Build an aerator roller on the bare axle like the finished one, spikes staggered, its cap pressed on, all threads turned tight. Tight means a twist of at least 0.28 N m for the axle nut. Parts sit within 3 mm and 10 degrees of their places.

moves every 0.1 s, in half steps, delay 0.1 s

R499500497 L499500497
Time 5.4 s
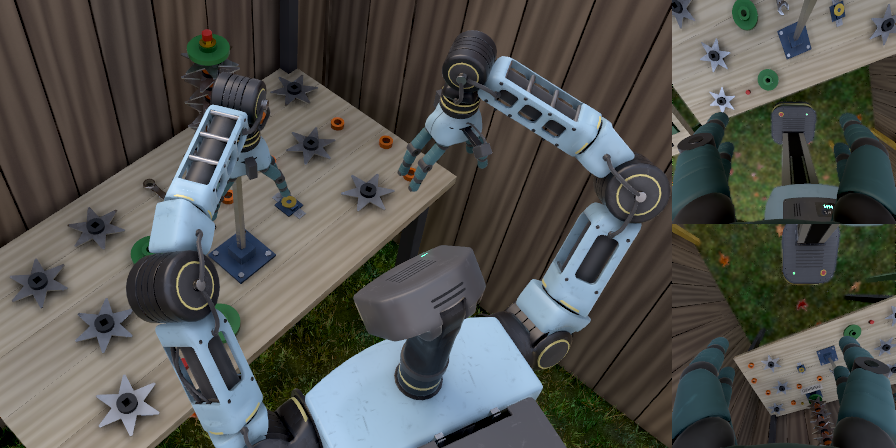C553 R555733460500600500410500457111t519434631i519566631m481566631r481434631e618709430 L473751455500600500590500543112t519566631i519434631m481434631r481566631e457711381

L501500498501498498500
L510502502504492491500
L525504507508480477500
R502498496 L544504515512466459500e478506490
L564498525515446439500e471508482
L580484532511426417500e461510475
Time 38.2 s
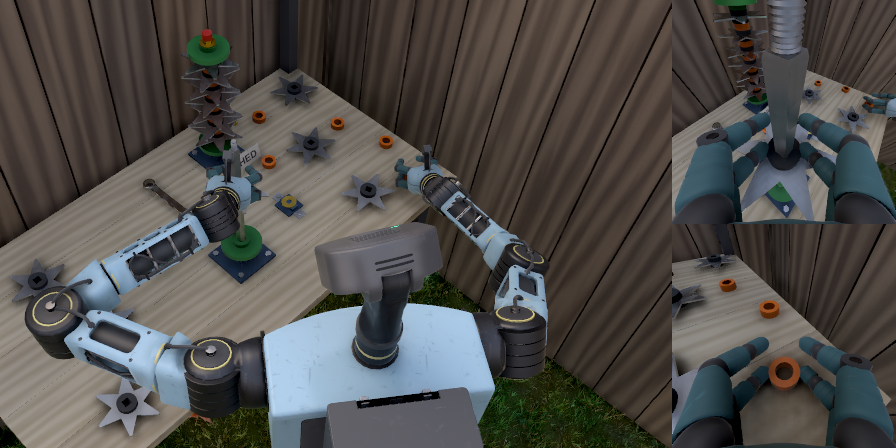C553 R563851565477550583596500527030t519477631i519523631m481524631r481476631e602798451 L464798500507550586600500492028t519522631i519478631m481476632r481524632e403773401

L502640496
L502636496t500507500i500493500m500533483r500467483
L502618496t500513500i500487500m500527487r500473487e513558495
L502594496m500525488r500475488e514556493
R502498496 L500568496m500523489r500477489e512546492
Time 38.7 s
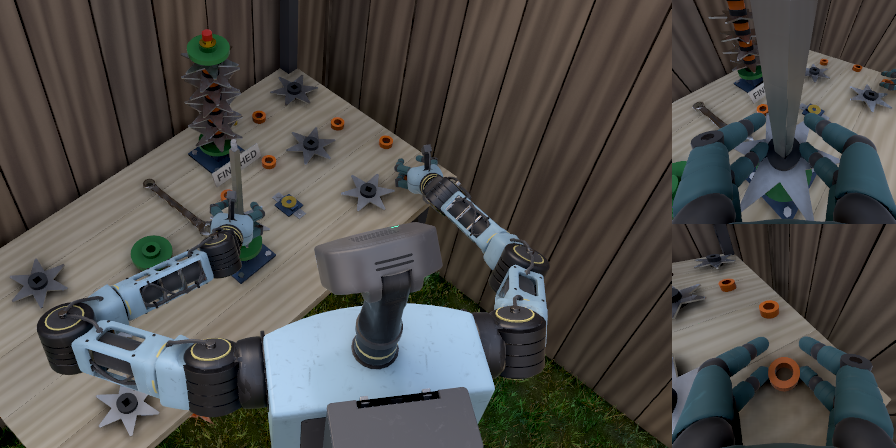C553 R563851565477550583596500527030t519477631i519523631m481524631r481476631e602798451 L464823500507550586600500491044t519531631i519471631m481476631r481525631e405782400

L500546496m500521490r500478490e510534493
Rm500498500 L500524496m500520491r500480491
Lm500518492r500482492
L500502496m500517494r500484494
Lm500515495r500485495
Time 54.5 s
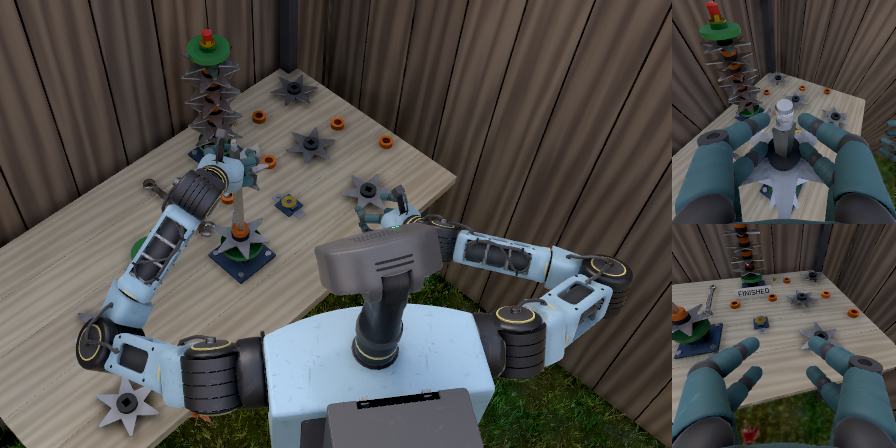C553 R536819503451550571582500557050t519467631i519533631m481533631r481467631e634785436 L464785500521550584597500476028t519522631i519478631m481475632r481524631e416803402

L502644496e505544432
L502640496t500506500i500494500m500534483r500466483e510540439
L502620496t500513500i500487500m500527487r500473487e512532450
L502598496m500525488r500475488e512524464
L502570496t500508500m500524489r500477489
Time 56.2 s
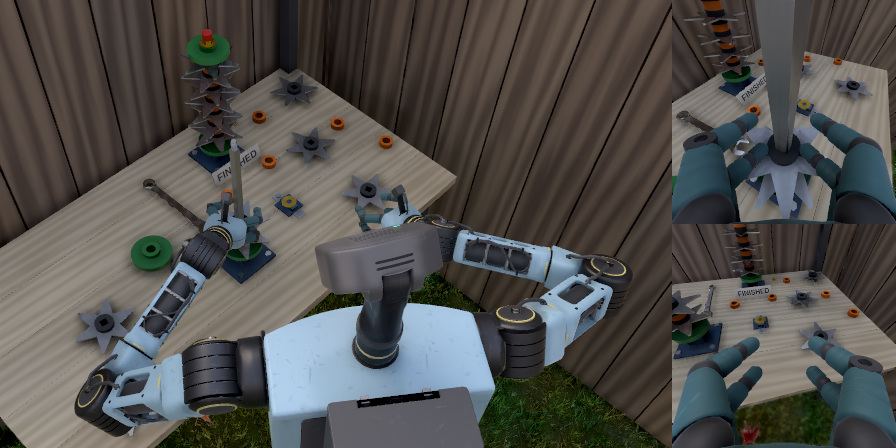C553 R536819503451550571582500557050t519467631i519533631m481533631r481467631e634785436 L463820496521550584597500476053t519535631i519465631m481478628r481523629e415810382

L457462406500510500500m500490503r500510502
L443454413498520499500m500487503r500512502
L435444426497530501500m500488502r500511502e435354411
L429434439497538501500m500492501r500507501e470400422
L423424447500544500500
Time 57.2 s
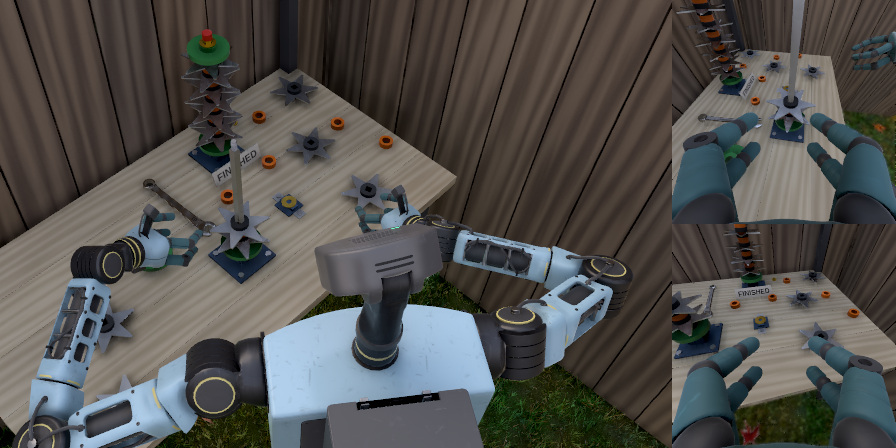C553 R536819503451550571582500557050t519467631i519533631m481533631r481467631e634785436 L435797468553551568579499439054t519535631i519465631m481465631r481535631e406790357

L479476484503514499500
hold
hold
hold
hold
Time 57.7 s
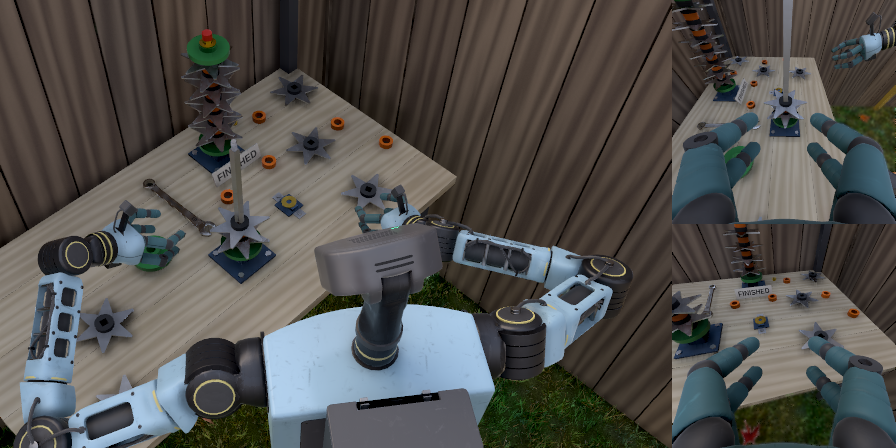C553 R536819503451550571582500557050t519467631i519533631m481533631r481467631e634785436 L431793465559550564574500432054t519535631i519465631m481465631r481535631e405790358

hold
hold
L501500498
hold
hold
L501500498
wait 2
B500499501
B501494507
B503487517
B505480527
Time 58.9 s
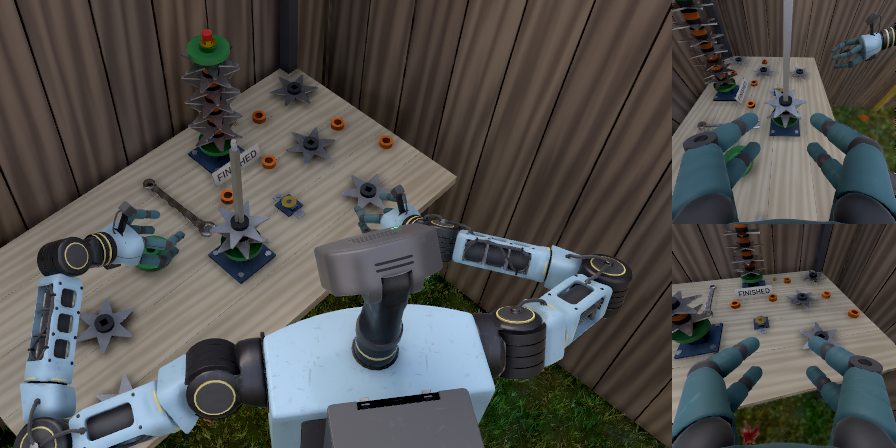C553 R535819503450550571582500558050t519467631i519533631m481533631r481467631e634785437 L431794465558550564574500433054t519535631i519465631m481465631r481535631e406790357

B506472536
B508465545
B510460553
B512455560
B513450567
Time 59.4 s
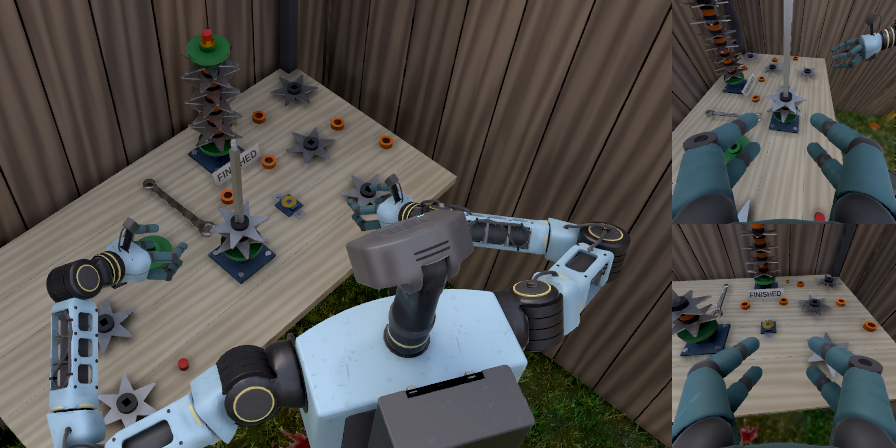C553 R531819509440550563572500569050t519467631i519533631m481533631r481467631e638785459 L433794456548550572583500445054t519535631i519465631m481465631r481535631e424790346

B515446572
B516443575
B516441578
B516440580
B517440580
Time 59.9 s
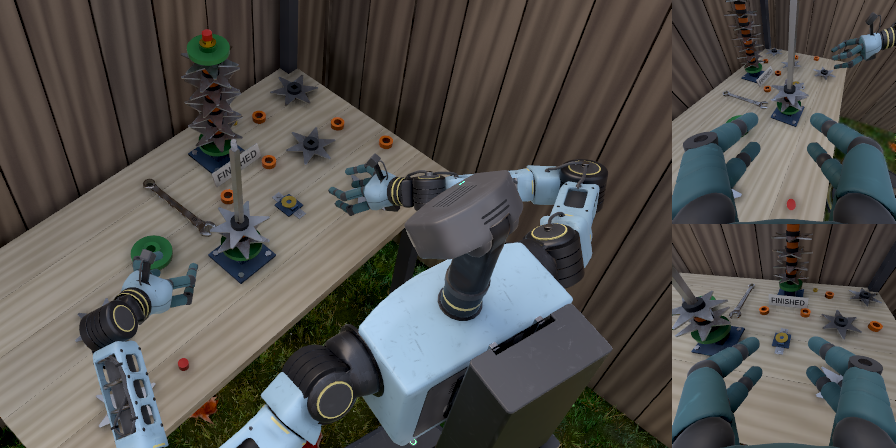C553 R519819520425550544551500586050t519467631i519533631m481533631r481467631e636785500 L440794442527550583595500469054t519535631i519465631m481465631r481535631e461790333

B517441579
B516443577
B515445573
B513448568
R501498498 B512453563
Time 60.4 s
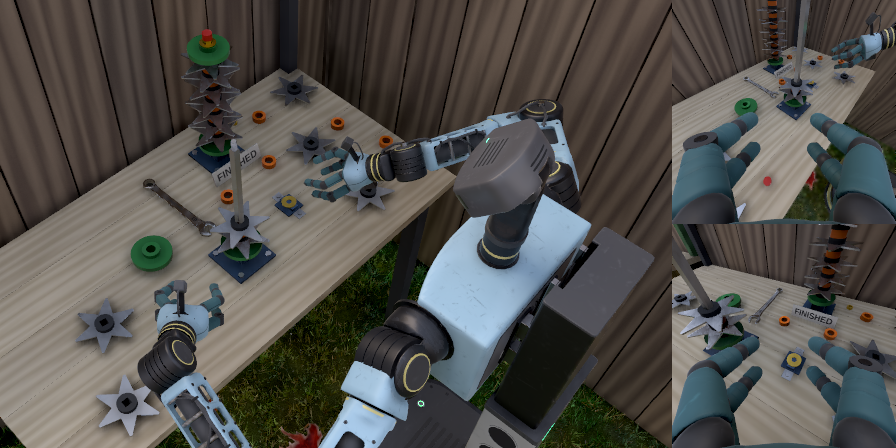C553 R504819526416550520523500597050t519467631i519533631m481533631r481467631e621785542 L451794429501550587600500499054t519535631i519465631m481465631r481535631e503790331

B511458556
B509464548
B507470539
B505477531
B504484521
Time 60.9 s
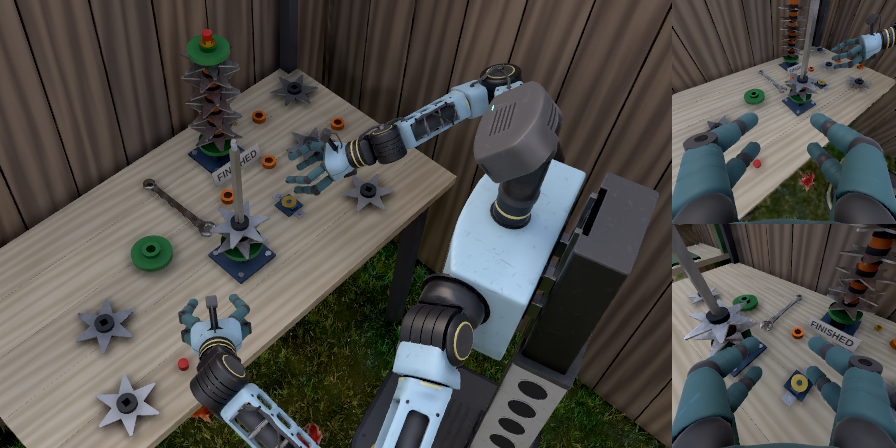C553 R492819529413550502502500600050t519467631i519533631m481533631r481467631e603785569 L461794422483550585598500520054t519535631i519465631m481465631r481535631e534790338

B502492511
hold
hold
hold
hold
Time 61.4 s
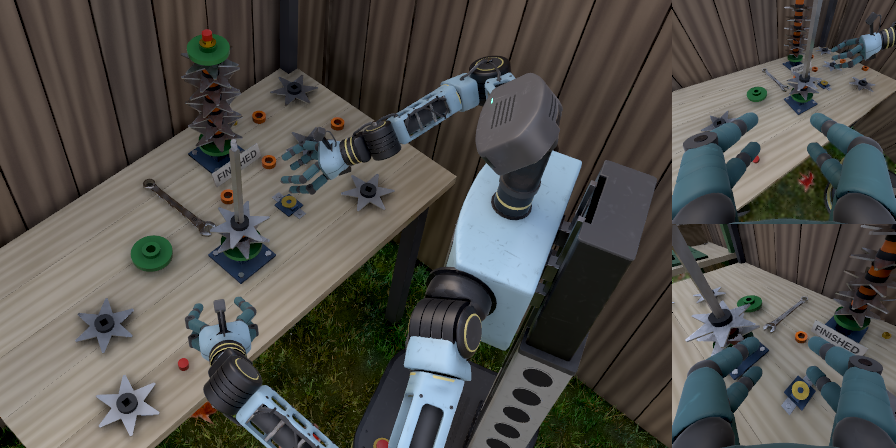C553 R490819528413550499499500600050t519467631i519533631m481533631r481467631e601785572 L462794421480550585597500523054t519535631i519465631m481465631r481535631e537790339

hold
R505508509500504500500
R509520519500508500500
R512542541500516500500
R518560561500524500500
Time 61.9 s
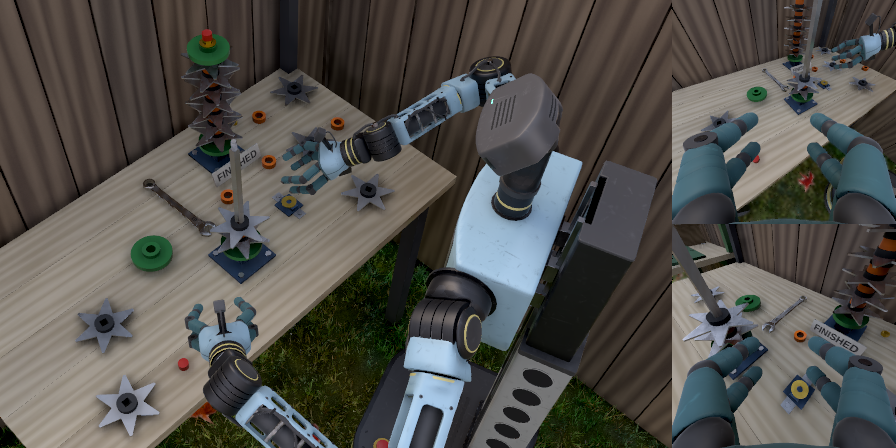C553 R491821530413550502502500600050t519467631i519533631m481533631r481467631e602786571 L462794421480550585597500523054t519535631i519465631m481465631r481535631e537790339

R527574576500532500500e534534489
R536578585500538500500e541546482
R546574587500544500500e548554476
R556564585500546500500e552552473
R566550583502548501500e554546474
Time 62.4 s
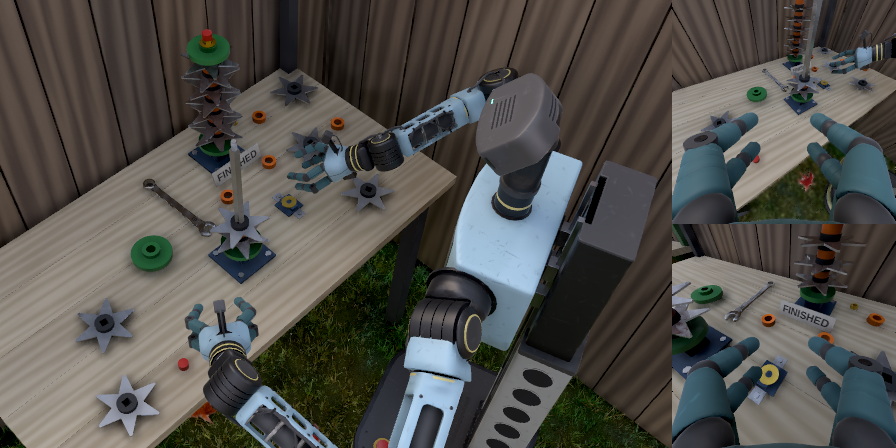C553 R497835546417550522526500597050t519467631i519533631m481533631r481467631e611794568 L462794421480550585597500523054t519535631i519465631m481465631r481535631e537790339

R573534577502550501500e554538474
R580518570502550501500e555526477
R585504563502550501500e553520476
R589496560502550501500e555522472
R590490559500550500500e555528466
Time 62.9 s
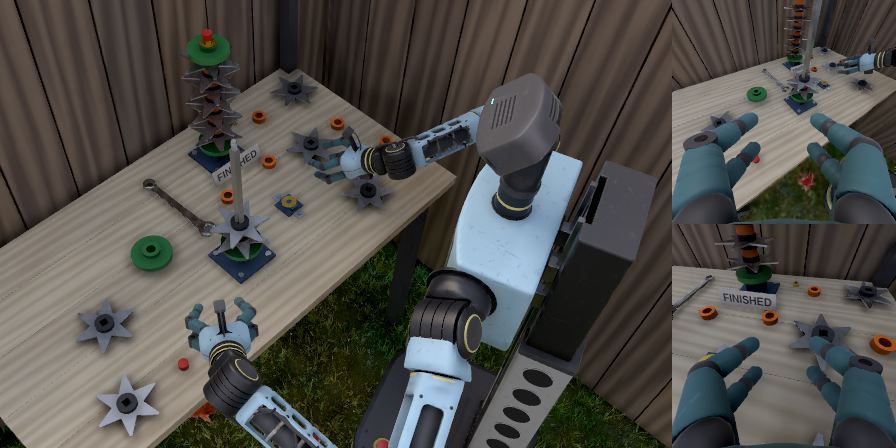C553 R510841561427550546554500584050t519467631i519533631m481533631r481467631e620798564 L462794421480550585597500523054t519535631i519465631m481465631r481535631e537790339

R591488557500550500500e556532460
R592488558500550500500e554534454
R592488558503550499500e550532453
R592488558503550499500e546534448
R592486558503550499500e540540441
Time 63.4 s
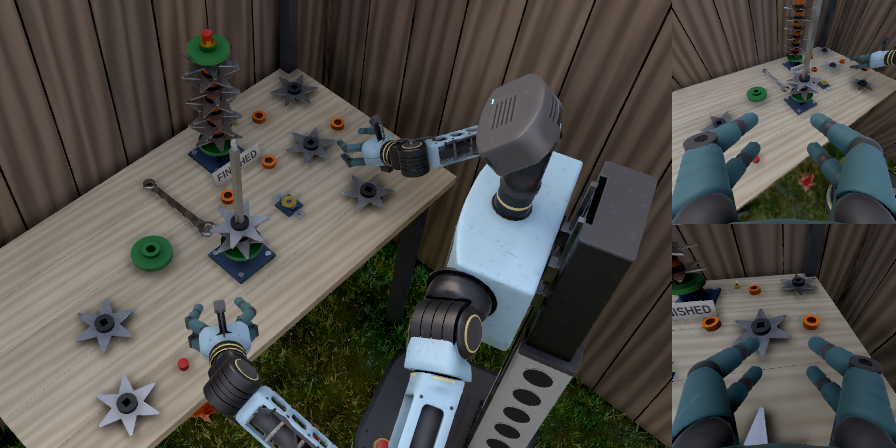C553 R531839574449550570581500559050t519467631i519533631m481533631r481467631e633805555 L462794421480550585597500523054t519535631i519465631m481465631r481535631e537790339

R591488555500550500500e535546433
R581498554500546500500e527552427
R569508551500540500500e517552424
R547518541503528499500e506548430
R528524530e499542440
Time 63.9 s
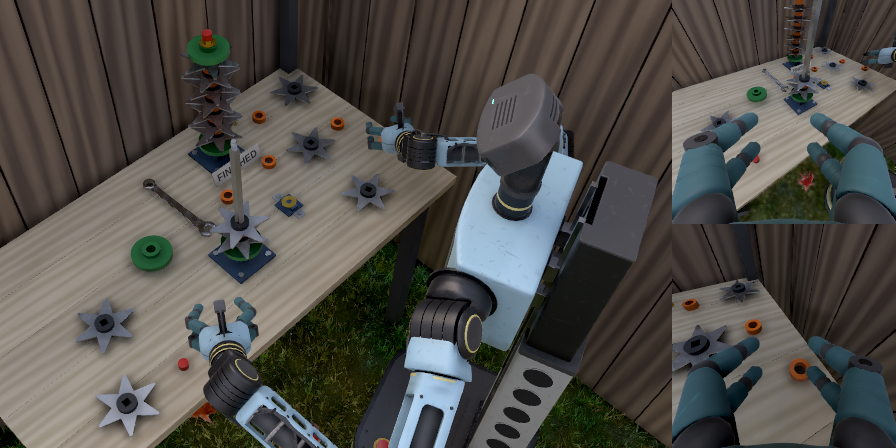C553 R548838586473551582595501531050t519467631i519533631m481533631r481467631e639814541 L462794421480550585597500523054t519535631i519465631m481465631r481535631e537790339

R512520517e496528461
R505512509500504500500
hold
hold
hold
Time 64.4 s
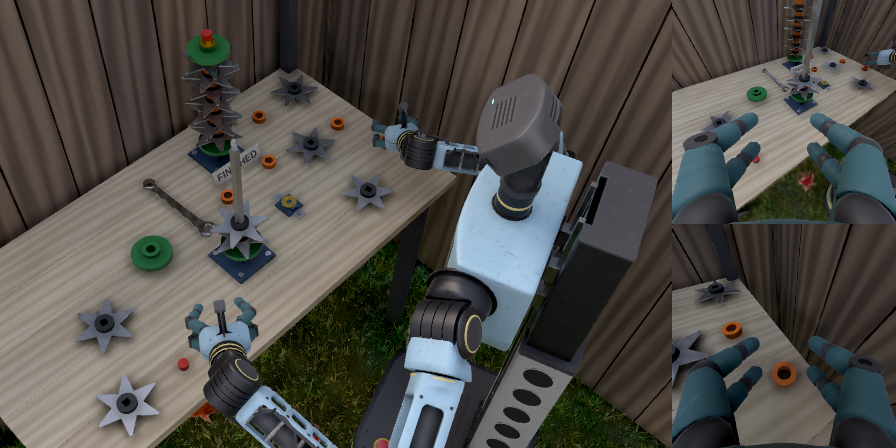C553 R550841589477550583596500527050t519467631i519533631m481533631r481467632e639817536 L462794421480550584597500523054t519535631i519465631m481465631r481535631e537790339

R500510504e498508486
R499522511e494518471
R497536516e489526457
R497544516e488528455
R499542513e489524457
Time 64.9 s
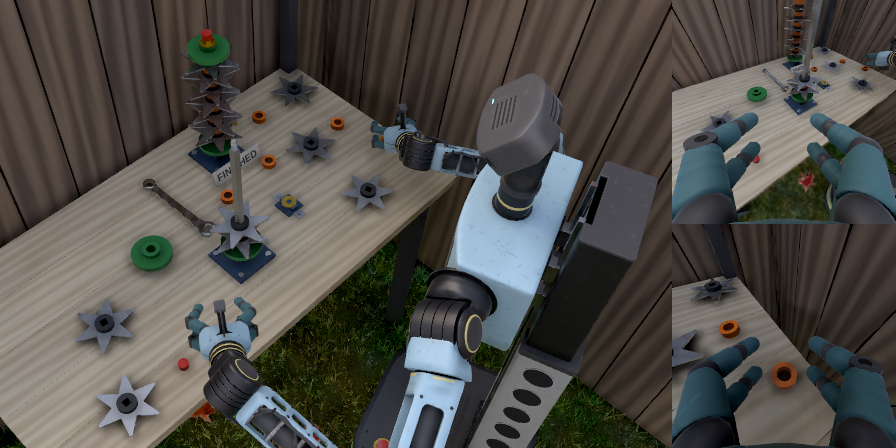C553 R549845591477550584597500526050t519467631i519533631m481533631r481467631e637821531 L462794421480550584597500523054t519535631i519465631m481465631r481535631e537790339

R500536504e492518465
R502522501e495510478
Re499506488
hold
R502502501t500505500i500495500m500494500r500505500
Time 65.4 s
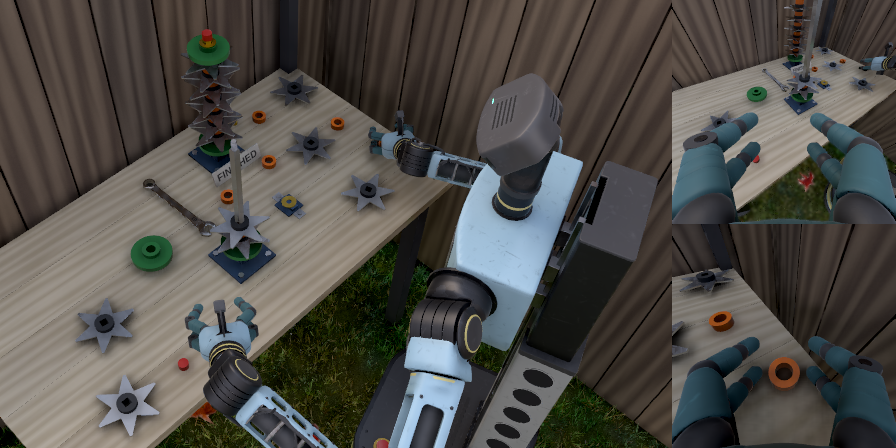C553 R549851592477550584596500526050t519467631i519533631m481533631r481467631e635823526 L462794421480550584597500523054t519535631i519465631m481465631r481535631e537790339

Rm500490500e499504493
Rt500505500i500495500m500495500r500506500
Rt500505500i500495500m500495500r500506500e497506488
Rt500505500i500495500m500497500r500505500
Rt500506499i500491498m500490498r500509498
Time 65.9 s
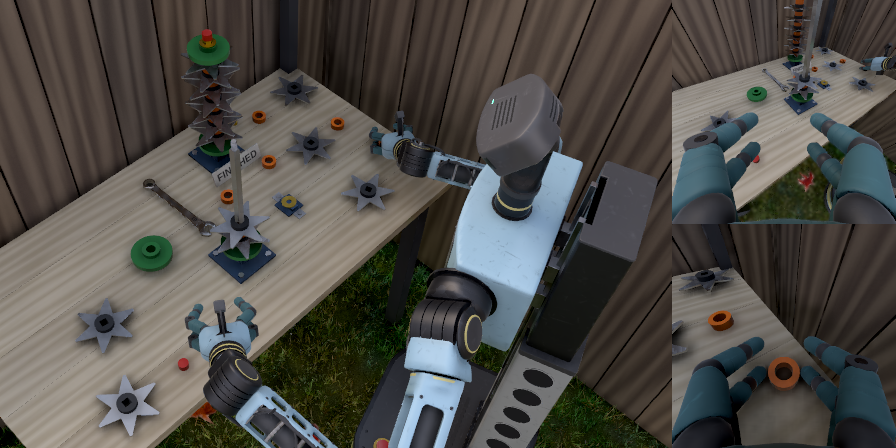C553 R549851592477550583596500526039t519473631i519528631m481527631r481473632e635824525 L462794421480550585597500523054t519535631i519465631m481465631r481535631e537790339

Rt500502500i500497500m500498500r500502500
Rr500501500
hold
hold
Rr500501499
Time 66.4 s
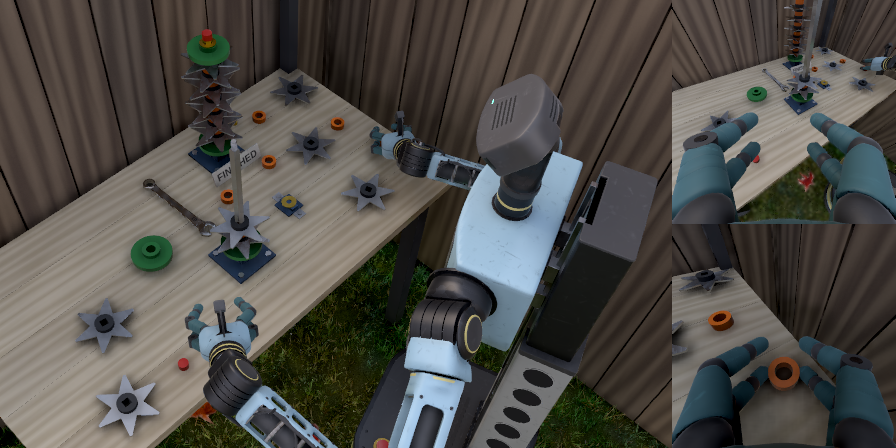C553 R549851592477550583596500526031t519476631i519524631m481524631r481476632e635824524 L462794421480550585597500523054t519535631i519465631m481465631r481535631e537790339

Rm500499500
hold
Rr500502500
hold
Rr500502500
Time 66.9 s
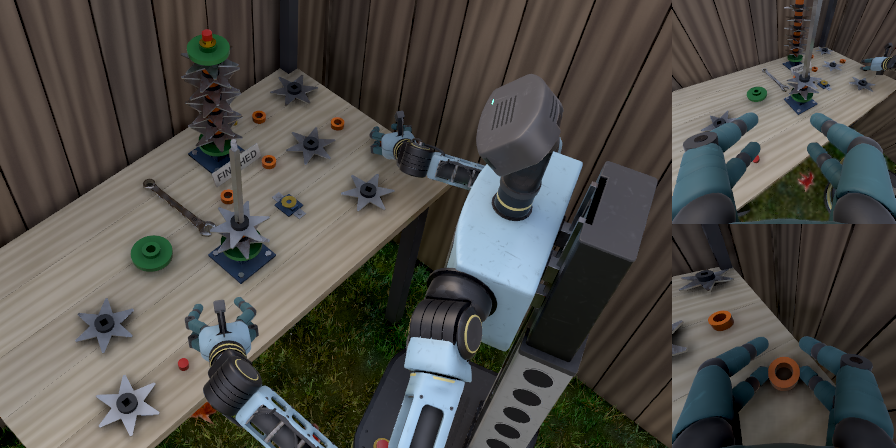C553 R549851592477550583596500526031t519476631i519524631m481524631r481476631e635824524 L462794421480550585597500523054t519535631i519465631m481465631r481535631e537790339

hold
R502492501m500498500e499502493 L496502498
R502480501e494508480 L489510495500498500500
R499458497500498500500e491510481 L471526487500496500500
R493434492500496500500e491506491 L452544476500492500500
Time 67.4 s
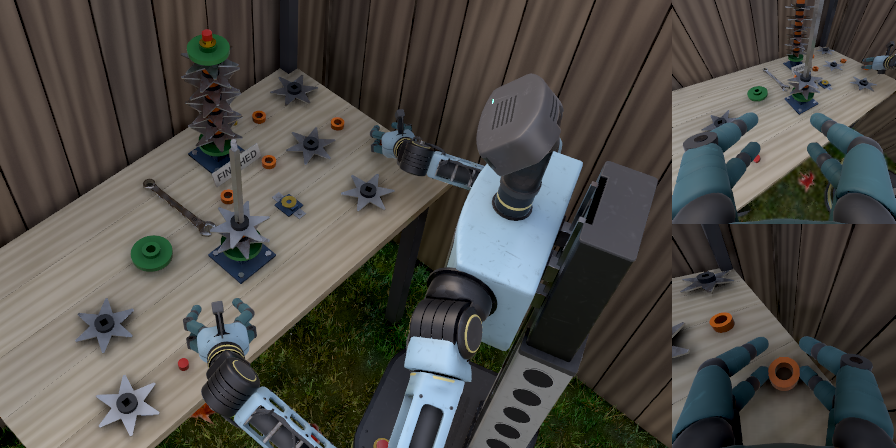C553 R549848592477550583596500527031t519476631i519524631m481524631r481476631e634825522 L460795420480550584597500523054t519535631i519465631m481465631r481535631e536790339

R480418482500490500500e490502508 L433560469500490500500
R463412470500484500500m500498499e485500519 L418572463500488500500
R446412455502476501500e477502527 L411578459499488502500
R431416444502470501500e468504532 L407580458497486501500
R423420436500466500500m500498499r500502499e458506534 L408582456497486501500
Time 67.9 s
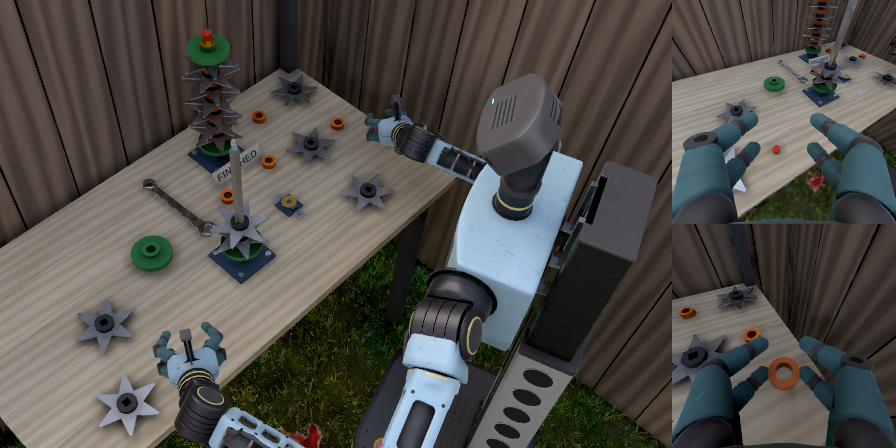C553 R542833586469550581593500536031t519476631i519524631m481524631r481476631e632826524 L446808414475549583596499529054t519535631i519465631m481465631r481535631e532788340

R420420435500464500500e448506536 L406582455497484501500
R419420432500462500500e440504536 L406582455499484502500
R419420432499462502500e431502535 L407580458499484502500
R417422431499462502500m500498500e423502533 L413580465497486501500
R417422431499462502500e415498532 L423580476497488501500
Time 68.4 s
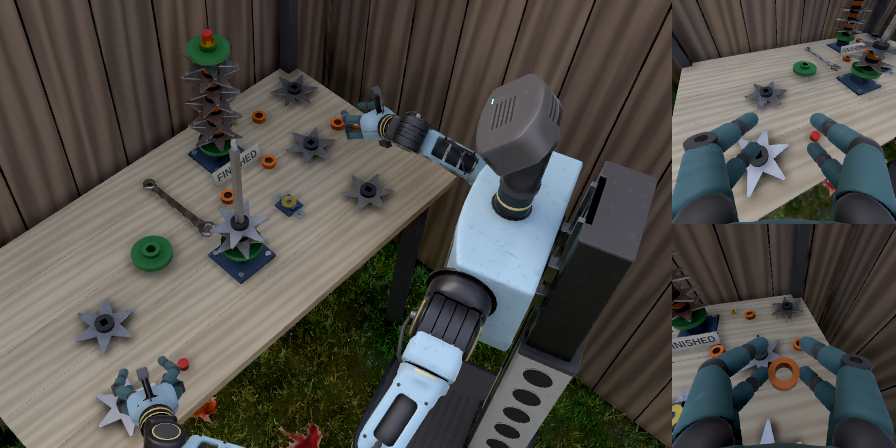C553 R525817572450550570581500558031t519476631i519524631m481524631r481476631e621827531 L426825404467549581592499539054t519535631i519465631m481465631r481535631e521791347

R420422430499462502500e408494528 L441572490
R422420429500460500500r500503500e403490524 L462558502497494501500
R424420426500460500500m500497500e400486521 L479538508
R428418421499460502500e399480515 L492520507
R433418416499462502500
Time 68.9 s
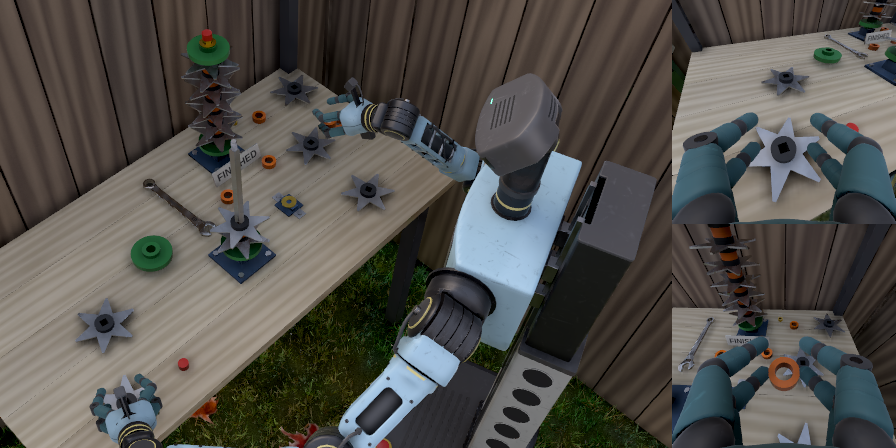C553 R508801557433550555563499578031t519476631i519524631m481524631r481476631e602826537 L416838402463550578590500543054t519535631i519465631m481465631r481535631e512798359

R436420414499462502500e400470507
R441420412499460502500e403462511
R445420409499460502500e404456507
R448420406499462502500
R452420403500462500500
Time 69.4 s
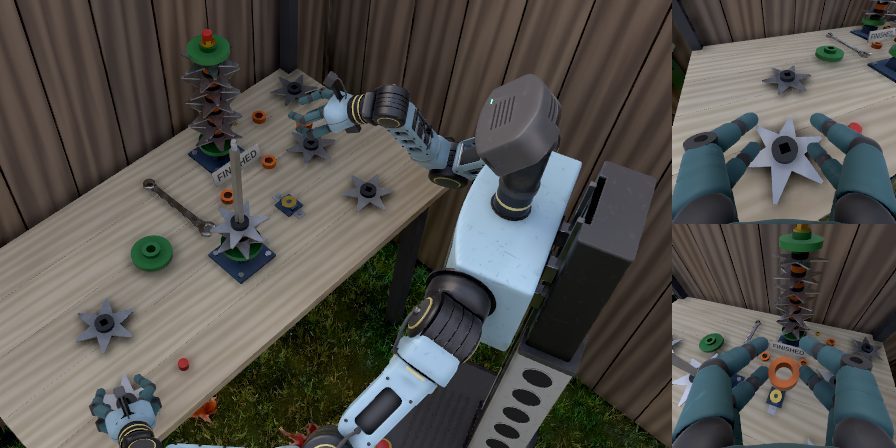C553 R493783537420550533538500593031t519476631i519524631m481524631r481476631e577817539 L415839403463550578590500543054t519535631i519465631m481465631r481535631e512798359

R452420403500462500500
R454418404500462500500
R454418404499462502500
R454420402499462502500m500497499e425436468
R454422404499462502500e431434468
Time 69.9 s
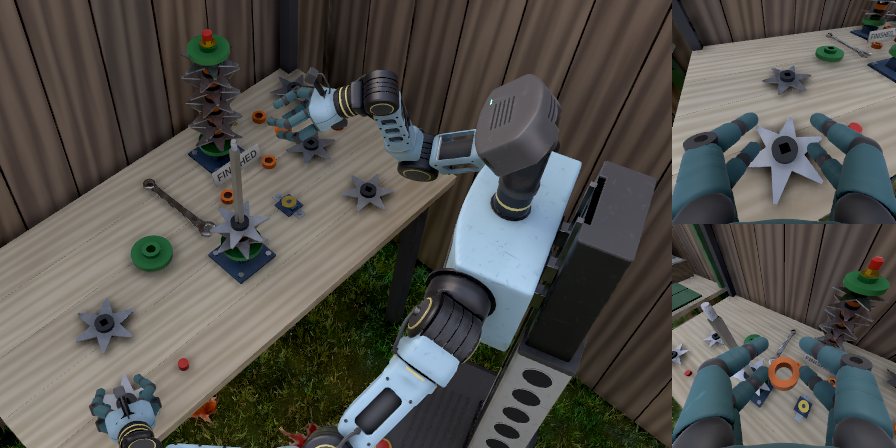C553 R483766516414550511512499599031t519476631i519524631m481524631r481476631e559806533 L415839403463550578590500543054t519535631i519465631m481465631r481535631e512798359

R456424408497464501500
R463434422497468501500
R472450441499476502500
R484466462499484502500
R493482481m500498499
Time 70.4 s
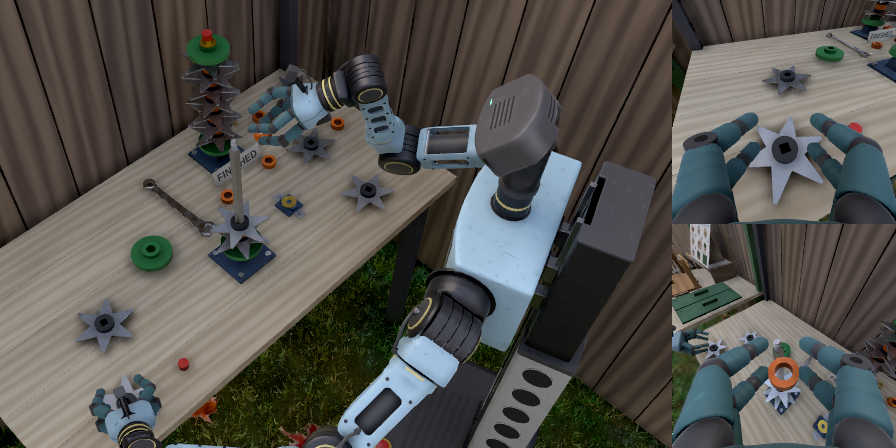C553 R476755501414551494493499600031t519476631i519524631m481523631r481476631e549796527 L415839403463550578590500543054t519535631i519465631m481465631r481535631e512798359

hold
hold
hold
R488500501 L501508507
R470500499r500503499 L498520514
R446500497 L495534520
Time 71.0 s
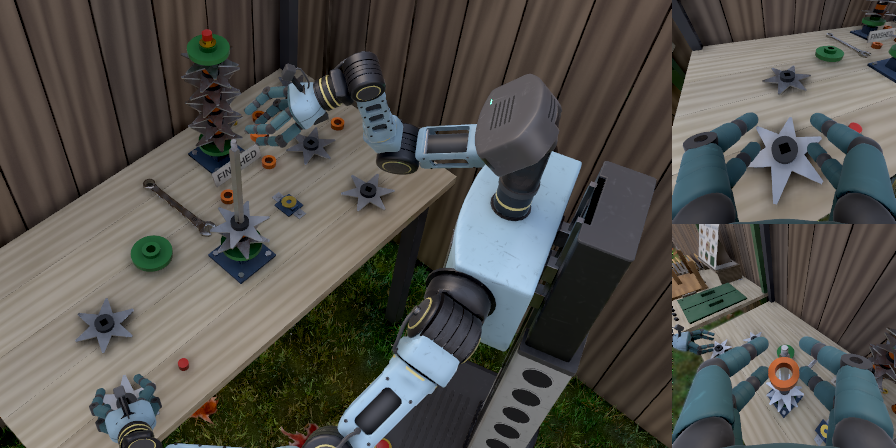C553 R474754499414550492491500600031t519476631i519524631m481524631r481476631e548794526 L415839403463550578590500543054t519535631i519465631m481465631r481535631e511799360

R434504496 L495542522
R444514497r500503499 L496542518
R464522497m500497500 L499534511t500494500i500506500m500506500r500494500
R485532500 L502520505t500488500i500512500m500512500r500488500
R496538500 L504508502t500488500i500512500m500512500r500488500
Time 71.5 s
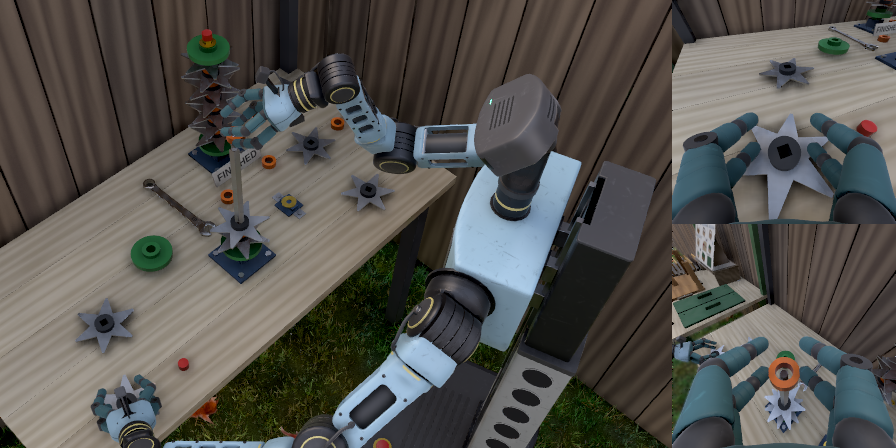C553 R463756499414551492491500600031t519476631i519524631m481524631r481477631e546792524 L414847406463550578590500543052t519534631i519466631m481466631r481534631e509801365

R502542501 Lt500494498i500509498m500510498r500491498
R502546501 Lt500487496i500520493m500521493r500479493
R502564501 Lt500482492i500529487m500532486r500468486
R502584501e540556509
R504610500e552568511 Lt500493497i500511495m500527489r500472489
